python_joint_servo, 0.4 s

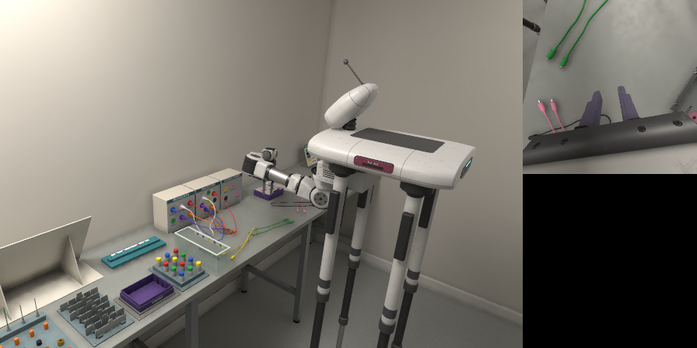R joints -13 100 99 89 77 93 -19, 701 -246 123, -11 19 -98, 82 58 2, 29. Torso joints 675. Base. Camera -394 1360 966, 54 -76 -35, -80 -60 6
arm.servo_j([-0.226, 1.743, 1.733, 1.546, 1.339, 1.629, -0.336])
arm.gripper.move(0.029)
torso.move(0.675)
base.move(0.000, 0.000, 0.000)

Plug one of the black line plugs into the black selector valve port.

arm.servo_j([-0.005, 1.701, 1.744, 1.416, 1.225, 1.538, -1.089])
